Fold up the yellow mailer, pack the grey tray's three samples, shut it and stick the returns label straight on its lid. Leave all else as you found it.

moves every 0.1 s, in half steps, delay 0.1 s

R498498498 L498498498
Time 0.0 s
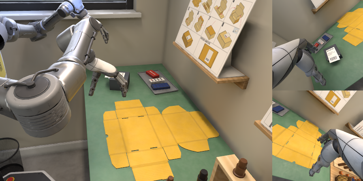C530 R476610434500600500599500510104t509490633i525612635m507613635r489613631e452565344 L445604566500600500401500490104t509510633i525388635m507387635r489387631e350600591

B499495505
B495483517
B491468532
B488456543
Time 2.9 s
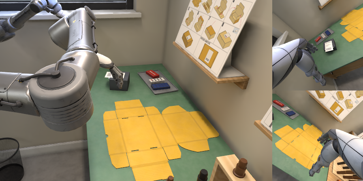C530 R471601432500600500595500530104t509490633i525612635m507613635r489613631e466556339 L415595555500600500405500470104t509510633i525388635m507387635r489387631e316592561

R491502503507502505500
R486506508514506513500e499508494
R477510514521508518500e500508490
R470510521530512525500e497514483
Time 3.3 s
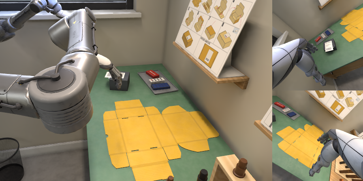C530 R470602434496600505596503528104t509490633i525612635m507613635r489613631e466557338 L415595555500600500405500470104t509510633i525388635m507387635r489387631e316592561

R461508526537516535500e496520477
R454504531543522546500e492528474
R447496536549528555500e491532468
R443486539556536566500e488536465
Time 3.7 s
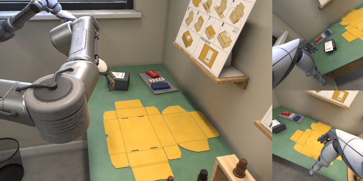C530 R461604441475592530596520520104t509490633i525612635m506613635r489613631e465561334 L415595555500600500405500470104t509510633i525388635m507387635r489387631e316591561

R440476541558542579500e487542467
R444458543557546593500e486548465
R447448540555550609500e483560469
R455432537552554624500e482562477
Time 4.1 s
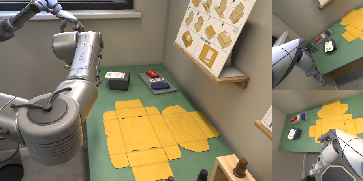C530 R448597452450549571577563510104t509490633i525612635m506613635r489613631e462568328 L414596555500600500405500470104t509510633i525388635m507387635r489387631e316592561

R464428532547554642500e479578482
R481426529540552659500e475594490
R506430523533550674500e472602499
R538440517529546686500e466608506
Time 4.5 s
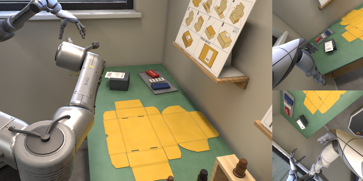C530 R442580461473478594495598522104t509490633i525612635m506613635r489613631e459582324 L415595555500600500405500470104t509510633i525388635m507387635r489387631e316591561

R574456507529542688500e461608505
R612476495528542681500e460596507
R647502480526546667500e464578506
R673528462525554652500e470556499
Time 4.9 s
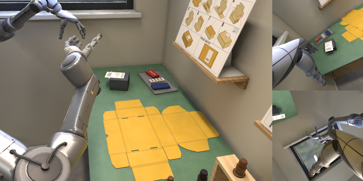C530 R460570463547474585417520552104t509490633i525612635m506613635r489613631e453600325 L415595555500600500405500470104t509510633i525388635m507387635r489387631e316591561

R687550440522562636500e477534490
R692584421513570626500e486516487
R671598401508572611500e490504486
R638604392501570600500e494496485
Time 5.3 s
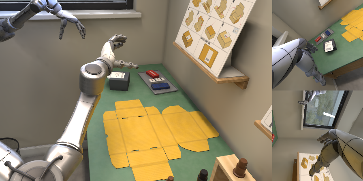C530 R494580453576523561457448574104t509490633i525612635m506613635r489613631e449605323 L415595555500600500405500470104t509510633i525388635m507387635r489387631e316592561

R605610386496566593500e498492486
R572612386491562586500e500488486
R541604389489556577500e502486488
R515594397488550571500e502486488
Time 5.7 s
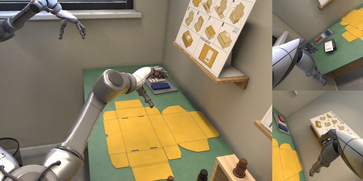C530 R522608427557579523543448574104t509490633i525612635m506613635r489613631e448603319 L415595555500600500405500470104t509510633i525388635m507387635r489387631e316592561

R498582406487544565500e502488490
R485568418486538557500
R477554431488530549500
R473540443489524541500
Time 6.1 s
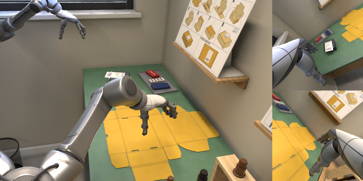C530 R521627407518598504581483556104t509490633i525612635m506613635r489613631e447601316 L415595555500600500405500470104t509510633i525388635m507387635r489387631e316591561

R475528455490518533500
R479518468492514523500
R485510479493508515500
hold
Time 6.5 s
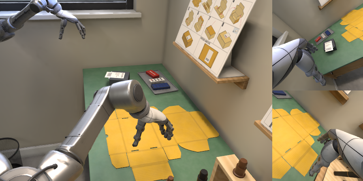C530 R516634397494600497590507544104t509490633i525612635m506613635r489613631e447599314 L415595555500600500405500470104t509510633i525388635m507387635r489387631e316591561

hold
R498498498500500500500
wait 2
R497498495
hold
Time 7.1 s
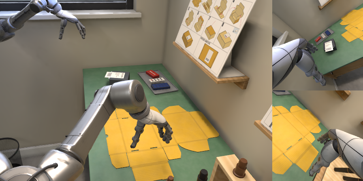C530 R515634396491599496590510542104t509490633i525612635m506613635r489613631e448598314 L415595555500600500405500470104t509510633i525388635m507387635r489387631e316591561

hold
hold
Lt501495501i500497499m500499500
Lt504473505i501484493m500490499r500496499
Lt511435500i503469481m499475495r498487496
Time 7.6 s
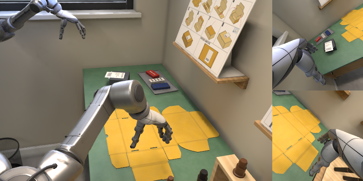C530 R514634395491599495590510542104t509490633i525612635m506613635r489613631e448598314 L415595555500600500405500470104t509506634i525385634m507387635r489387631e316591561

Lt517408479i503465474m499463487r495468484
Lt517417465i503475479m498462478r494469482
Lt511451470i501488488m499479486r495474480
Li501495494m499489490r497487488
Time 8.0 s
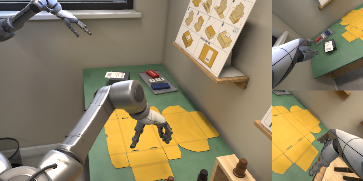C530 R514634395491599495590510542104t509490633i525612635m506613635r489613631e448598314 L415595555500600500405500470046t527408614i528349610m505343618r483353615e316591561

Lt502493493i500497496m500494494
Lt501496496
Rt501505501i500503499m500501500
Rt504527505i501516493m500510499r500504499
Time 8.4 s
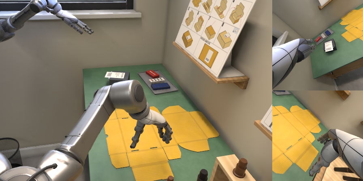C530 R514634395491599495590510542104t509490633i525612635m506613635r489613631e448598314 L415595555500600500405500470038t530396602i528349609m505334610r481344606e316591561

Rt511565500i503531481m499525495r498513496
Rt517592479i503535474m499537487r495532484
Rt517583465i503525479m498538478r494531482
Rt511549470i501512488m499520486r495526480
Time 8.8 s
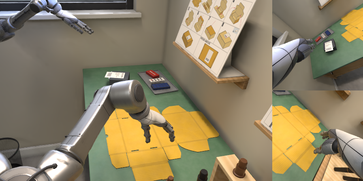C530 R514634395491599495590510542071t519553634i527640620m506639630r486630626e448598314 L415595555500600500405500470038t530396601i528349609m505334610r481344606e316591561

Ri501505494m499511490r497513488
Rt502506494i500503496m500506494
Rt501504496
R498508498 L517514485
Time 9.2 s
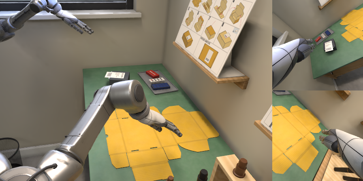C530 R514634395491599495590510542039t530602604i528651610m505665611r481656606e448598314 L415595555500600500405500470038t530396601i528349609m505334610r481344606e316591561

R498524498 L547538463500502502500
R498536498 L570554449
R498540498 L576558446500502502500
R498540498 L574558446500504502500e581540491
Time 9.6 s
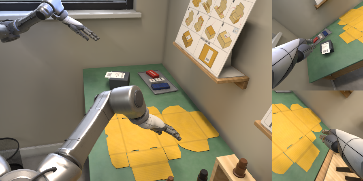C530 R514639395490599495590511542038t530604602i528651609m505666610r481656606e446600314 L423602549498600499404498471038t530396601i528349609m505334610r481344606e323593561

R496538497 L573558443
R496538497 L575558444500504500500
R496538497 L575560444
R498540498 L575560444500502502500
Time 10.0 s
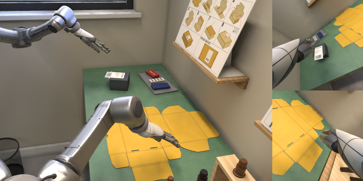C530 R514648395490599495590511542038t530604601i528651609m505666610r481656606e445605314 L441616537496600499404496473038t530396601i528349609m505334610r481344606e340601559

R498538498 L575560444500504502500
R498536498 L574558446
R496538497 L574560446498502500500
R496538499 L572560445498502500500
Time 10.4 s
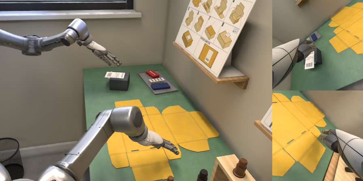C530 R514657395490599495590511542038t530604601i528651609m505666610r481656606e443609315 L457629526494600499403493475038t530396601i528349609m505334610r481344606e356609552

R498538500 L574560446500504502500
R498532500 L574560446
R498528498 L574558446500502500500
R498524498 L572560445500502500500
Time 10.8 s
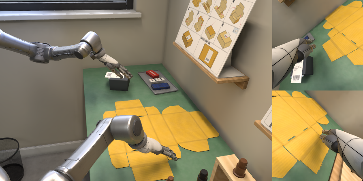C530 R514665395490599495590511542038t530604601i528651609m505666610r481656606e441613316 L472642514491600498403491477038t530396601i528349609m505334610r481344606e371615542

R498520500 L572560445500504500500
R498518502 L565566452
R498518500 L553574462500502500500
R498518500 L530578477
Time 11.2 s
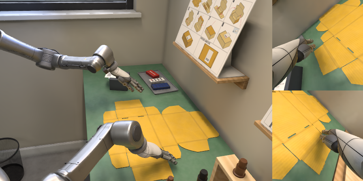C530 R514670395490599496590511542038t530604601i528651609m505666610r481656606e439615317 L487656504489599498403489479038t530396601i528349609m505334610r481344606e384619530

R498516500 L512574490
R496514501 L498566500
R496514501 L496554501
R496510501 L496536501
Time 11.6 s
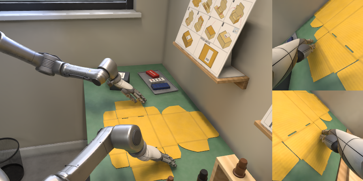C530 R514673395491599496590510542038t530604601i528652609m505666610r481656606e439616318 L490671502489599498403489479038t530396601i528349609m505334610r481344606e386624523

R498508500i501503496
hold
Ri502503496m500499502 Li501497496m500502502
Ri502503495m500498502 Lm500502503
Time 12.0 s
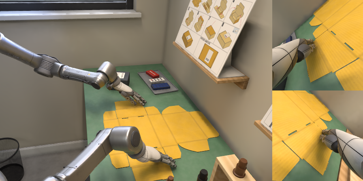C530 R514674395492600496590509542039t530604601i528653607m505667609r481656606e438617318 L490674502491600499403491479039t530396601i528348609m505333608r481344606e385626522

Ri502503495 L498504502i501496495
R498504502i501503495m500499501 Li501496494m500503503
R481504505i501503495m500497503 L483504505i501496493m500502502
R456504511i501503494m500497504 L456504511i500496495m500502503
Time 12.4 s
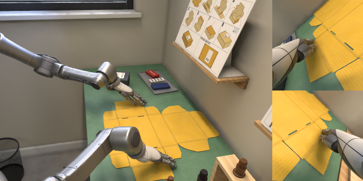C530 R514674395492600496590509542040t530604601i529654606m504668608r481656606e438618318 L490674502491600499403491479040t530396601i529347607m505333608r481344606e384626522

R436502516i501503493m501496505 L436502516i500499498m500505505e450508530
R428500516i501504493 L428502516i499504504m499506507e446506531
R428500518i500502496m501494507 L428502516i499504503m499506506
R430502517i500498503m502495506 L430504517i500498497m499505505
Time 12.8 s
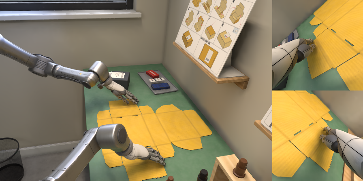C530 R502674398492600496590508542042t530604601i530658599m504667608r481657605e433621315 L478674504492600499402492480039t530396601i528348608m505334609r481344606e375628528

R432504517i499497504m502495506 L430506517i501497494
R432504517i499497505m502494506 L430506517m499504505
R430504517m503494506e486514500 L430504517i501499496
R430502518i500499502m503494507e486512500 L430504517i500499499
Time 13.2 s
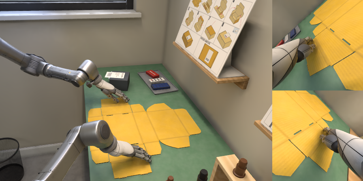C530 R489674401493600496590508542041t530604601i529656603m503667609r481657605e428625314 L464674508492600499402492480040t530396601i529346604m505333609r481344605e362630533

R430502517m503494507 L428504516i500500501
R430504517m503494507 L431504515
R430504517 L430504517
R430504517 L430504517i500500501m500506507
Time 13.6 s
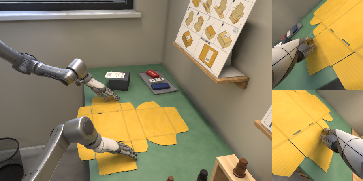C530 R476674404493600496590508542040t530604601i529655604m504667609r481656605e423628313 L452674510492600499402492480040t530396601i529345604m505333609r481344605e349630537

R430504517m503493507 L430504517m500507507
R430504517m503493507 L428504516
R447504513 L445504511e459484517
R473502505 Lm499507507
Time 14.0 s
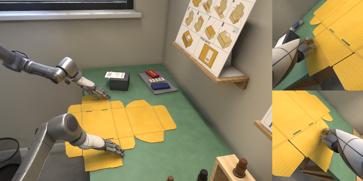C530 R463674408493600496590508542040t530604601i529655604m504666610r481656605e418633315 L439674514492600499402492480040t530396601i529345605m505334609r481344605e335628541

R496484499m503494507 L495484503
R511454498e534478502 L507454507m499507508
R510430500e544472505 L509430506m499506507
R502420502m499503497e541474511 L504418499m500497497
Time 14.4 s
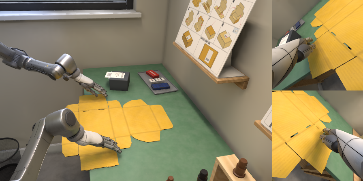C530 R461670409492600496590509542038t530604601i529655604m507661616r481656605e419633315 L436670515491600498403491479037t530396601i529345605m504340615r481344605e334625543

R496438501m498505494e529482511 L499438494m500494494
Rm498505495 L496468497m501494494
R498494500 L498492498
Rm499501499 Lm500499499
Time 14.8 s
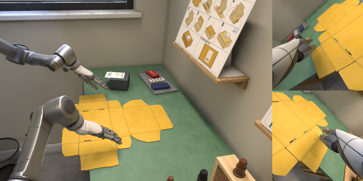C530 R461658409491599496590510542040t530604601i529655604m506665611r481656605e425629316 L437658515490599498403490479039t530396601i529345605m504335611r481344605e337620547

Rm499500499
hold
Rm500500499
R498498500 L496498497
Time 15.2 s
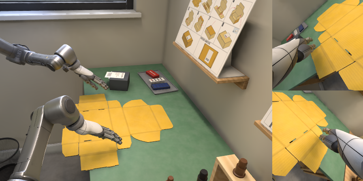C530 R461658409491599495590510542040t530604601i529655604m505666610r481656605e425629317 L437658515490599498403489479040t530396601i529345605m505334610r481344605e338620547

hold
Rm500500501
hold
hold
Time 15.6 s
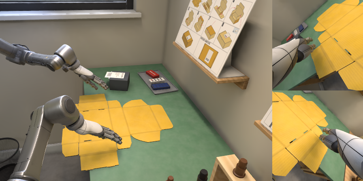C530 R461658409491599495590510542040t530604601i529655604m505666610r481656605e425629317 L437658515490599498403489479040t530396601i529345605m505334610r481344605e337620547

hold
Lt497511511i499506507m500504503
Lt490543530i498519518m501517513r502507507
Lt484580535i497528523m502531520r504515514
Lt483591520i497534521m502536518r506528520
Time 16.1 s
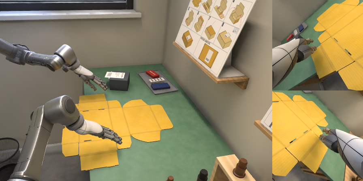C530 R461658409491599495590510542040t530604601i529655604m505666610r481656605e425629317 L437658515490599498403489479043t529402608i529349609m505337613r481344606e337620547

Lt488572503i498524513m501528511r505528516
Li499513506m500519505r503521510
Lt498517496m500512502r502515505
Lt499506498m500507500
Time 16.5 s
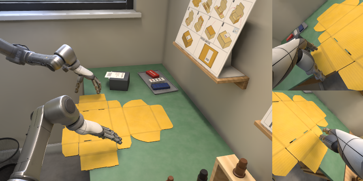C530 R461658409491599495590510542040t530604601i529655604m505666610r481656605e425629317 L437658515490599498403489479102t510500636i525385634m507378634r488375628e337620547

R491500507 L502496500498496500500t500499500i500502501m500505500r500507501
R462504532502498498500 L516492503490486500500t501494501i500505501m500506500r500507500
R431510557503494494500 L528490505480476499500t501493500i500508500m500509500r500509500
R415512569503492492500 L533490508476472500500i500504500m500505500r500505500
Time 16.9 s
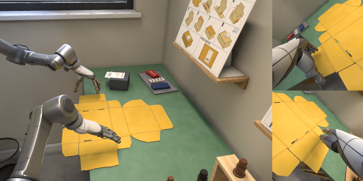C530 R458659412491600496590510543040t530604601i529655604m505666610r481656605e425631319 L438657515490599495404489475100t509506634i525391636m506390635r489389631e339621546

R411512570503492492500 L533488508476470500500t501497500i500502499m500505500r500506500
R411512570505492495500e481538566 L534486506478470500500i500499500m500501500
R413514568505492495500e480532568 L534488506478470500500t500487501i500507501m500504500
R415514569503492494500e476532571 L534488506478470500500t500498500i500502500m500501500
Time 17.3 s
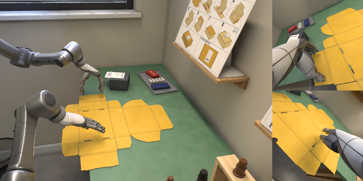C530 R443661425496600498588504547040t530604601i529655604m505666611r481656605e420640332 L444656516492597477410483460088t510501634i525396636m506396635r489397631e344624543

R415512569503492494500e471530572 L534490506476470500500t500495500i500502500m500502500
R413512570505492497500e469528572 L532490505476470498500t499505499i500499499
R415514569505492497500e468524570 L532490503478472498500
R416520565503492494500e465520563 L532488503478472500500
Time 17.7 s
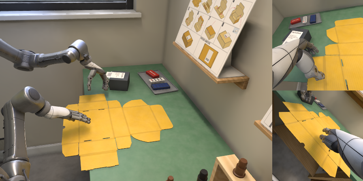C530 R425664441501600500585499552040t530604601i529655604m505666611r481656605e414647348 L452654516498591459420474445080t511495634i525399636m506398635r489398631e349627540

R420528555503494494500e463518552 L534488506478470500500
R435542536502496498500e465516527 L532490503478470500500
R453552516e471514503 L532490503478470500500
R477546504e483508491 L532488501478470500500
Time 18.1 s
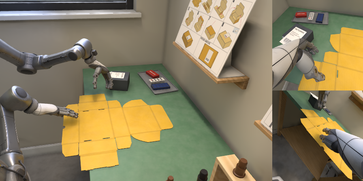C530 R407671455505600502583495556040t530604601i529655604m505666611r481656605e406651359 L460651517510582443435462434083t511499634i525399635m506399635r489398631e354630536

R492534499e494502489 L532490501478470500500
R500528498 L532490503478470500500
R498526498m500500499 L530490503478470500500
R498516498 L530490503478470500500
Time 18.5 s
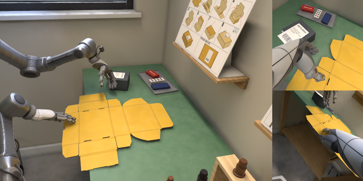C530 R404679455505600503582494556040t530604601i529655604m505667609r481656605e404652357 L468649518523571433451449429084t511499634i525399635m506399635r489398631e360632531

Rm500499501 L530490501476470500500
L530490501478470500500
L532490501478470500500
Rm501497504 L532492501478470500500
